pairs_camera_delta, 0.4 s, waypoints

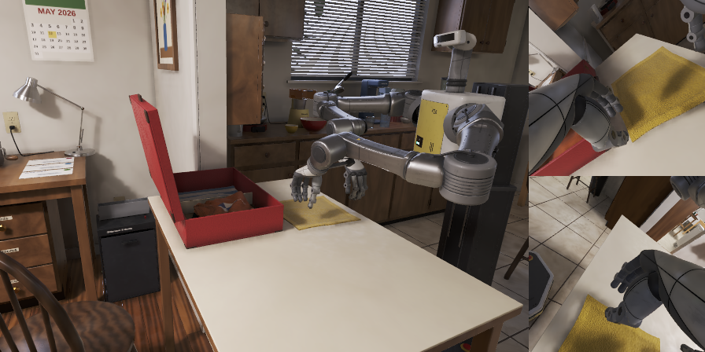R 313 60 1233, -5 94 34, 39 33 -86, 36, tips 14 25 134, 25 77 135, 6 77 136, -11 77 131. L 140 81 1147, -5 93 35, 39 34 -86, 36, tips 14 -25 134, 25 -77 135, 7 -77 135, -12 -77 132. Base. Camera 522, 3 -95 -30

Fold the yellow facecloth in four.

R: position x=+14 y=+38 z=+4 rotation rx=-1.1 ry=+0.1 rz=-0.5 grip=+1 thumb thumb_x=+0 thumb_y=+0 thumb_z=+0 index index_x=+0 index_y=+1 index_z=+1 middle middle_x=+0 middle_y=+0 middle_z=+0 | L: position x=+6 y=+37 z=+13 rotation rx=-0.3 ry=+0.1 rz=-0.4 grip=-1 thumb thumb_x=+0 thumb_y=+0 thumb_z=+0 index index_x=+0 index_y=+0 index_z=+0 middle middle_x=+0 middle_y=+0 middle_z=+0 ring ring_x=+0 ring_y=+0 ring_z=+0 | base forward=+0 left=+0 turn_left=+0.0
